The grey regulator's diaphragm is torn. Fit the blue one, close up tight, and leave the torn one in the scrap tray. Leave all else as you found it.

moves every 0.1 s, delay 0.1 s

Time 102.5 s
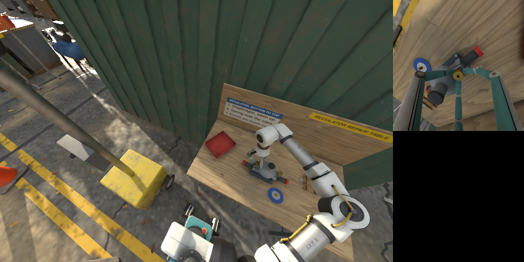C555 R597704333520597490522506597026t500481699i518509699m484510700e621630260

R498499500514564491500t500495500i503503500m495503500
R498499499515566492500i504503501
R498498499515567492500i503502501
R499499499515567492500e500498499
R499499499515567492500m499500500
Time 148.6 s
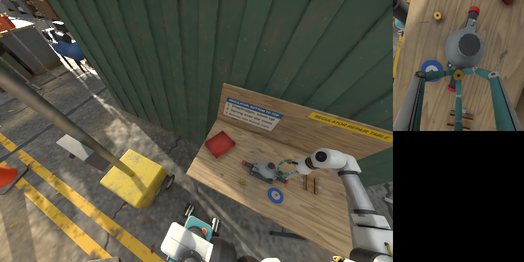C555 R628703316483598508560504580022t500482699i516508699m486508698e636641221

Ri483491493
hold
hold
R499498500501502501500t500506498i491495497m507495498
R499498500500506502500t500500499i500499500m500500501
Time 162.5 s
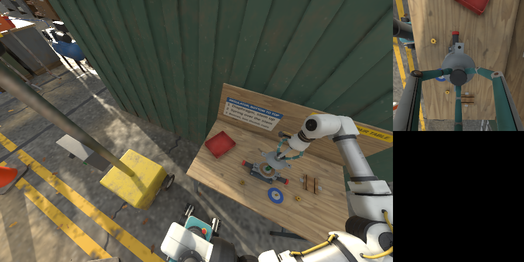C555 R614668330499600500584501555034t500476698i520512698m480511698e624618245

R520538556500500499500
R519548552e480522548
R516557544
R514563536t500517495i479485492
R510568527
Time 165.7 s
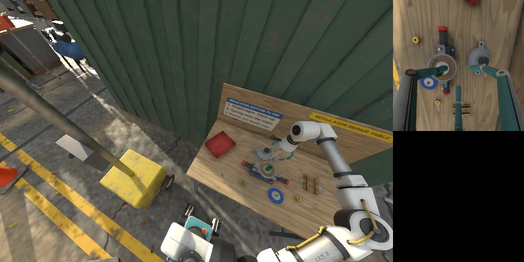C555 R617689335500600501584499554063t500462699i533519700m467519699e626625246

R489511478
hold
hold
R498499499
hold
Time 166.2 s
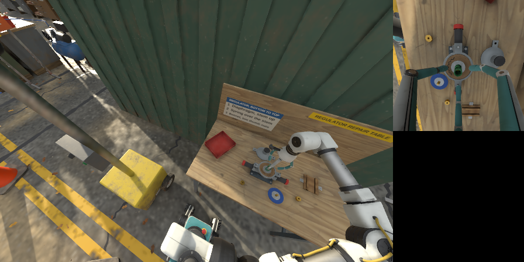C555 R612692324500600500583500555063t500462699i533519700m467519699e630627237

hold
hold
R499499499
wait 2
R499506499t500506500i495497500m505497500
R499514499t500511500i490494500m509495500
R499518499t500512500i489494500m510494500
R499516500t500512500i489494500m510494500
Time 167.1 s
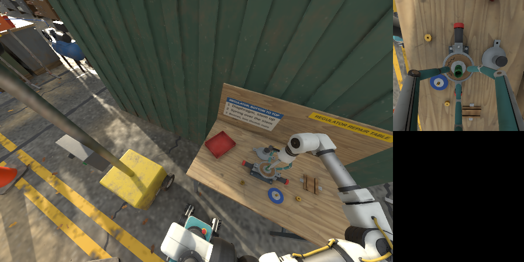C555 R612695324500600500583501555047t500470700i526515700m474515699e630628237

R498510500t500512500i489494500m510494500
Rt500502499i497498499m503499499
Rt500509497i488493496m511494496
R499499499t500516495i480488492m520489493
Rt500521493i475486489m525485490
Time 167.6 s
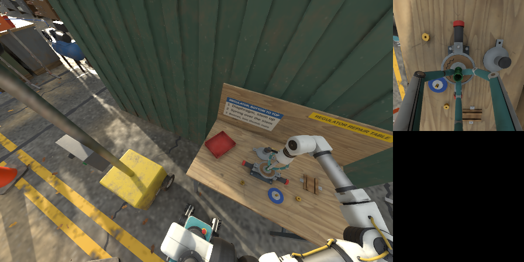C555 R612699324499600500583501555020t500483698i513508698m486509698e631630237

Ri477486490
hold
R498498500i478485490
R498492500
R498483500
R499469499e497488499
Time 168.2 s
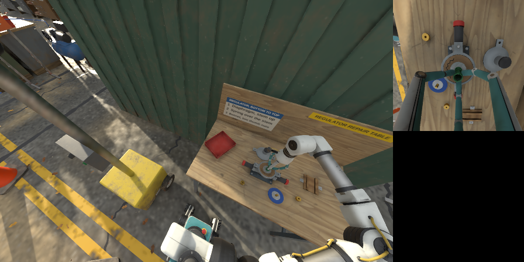C555 R612699324499600500583501555018t500484698i512508698m487508698e631630237

R501461500
R512466505
R525481511
R539505518
R548526521
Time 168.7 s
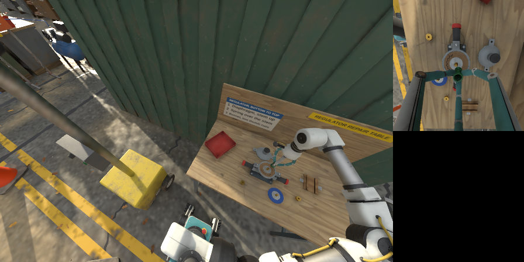C555 R617686326499600500583501555018t500484698i512508698m487508698e629626239

R551540522
R550547521i479484490
R545551519
R540554517e496524523
R530551512e497525519
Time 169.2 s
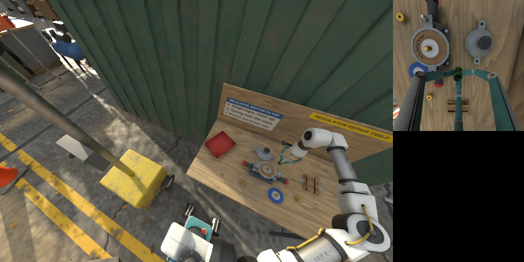C555 R638703336499600499584502555018t500484698i512507698m487508698e628634247

R519545507e498521513
R508533503e500519507
R501522501m521485490e500512504
R498510500e500507502
Re500505502
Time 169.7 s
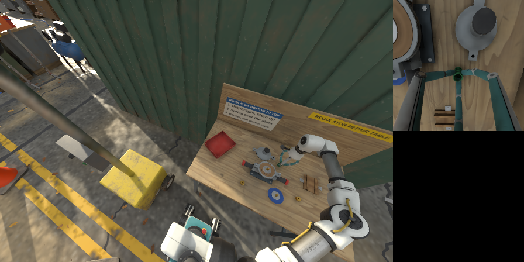C555 R647722339499600499583501555018t500484698i512507698m487508698e627642252

hold
hold
hold
R499499499
hold
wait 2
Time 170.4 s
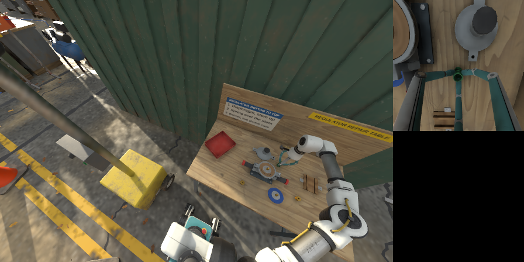C555 R647723340499600500583500555018t500484698i512507698m487508698e628643253

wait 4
Rt500518494i480485491m520485491
Rt500509497i490492496m510493496
R498500499500501499500t500499500i500500501m500500501
R498499498i501501500m499501500
R498498498t500499500i501501500m499501500
R499491499t500498500i502501499m499500499
R499482499t500497500i502501500m497501500
R498469499500499500500t500490501i510505501m491504501
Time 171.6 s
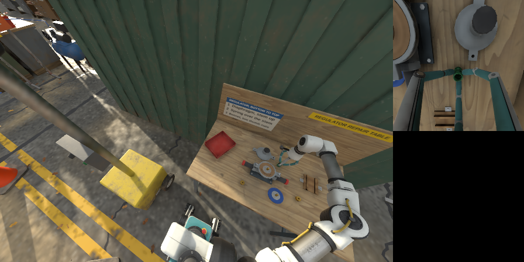C555 R647722340500600500584500554024t500481698i515509698m485510698e627642252

R494458498t500488501i512506501m488506501
R482451492i510505501
R466449486i505503500
R451455479
R442464474
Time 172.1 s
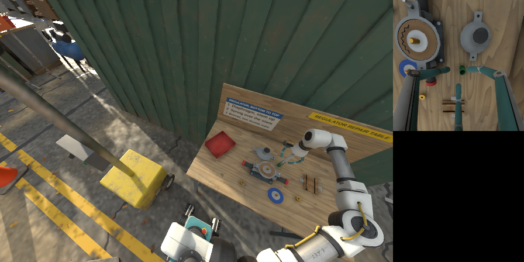C555 R640703337500600500583500555050t500468699i527516699m473516699e628635248

R436476472e505487477
R437486473e504491481
R448501478e504498485
R465513484
R482514491
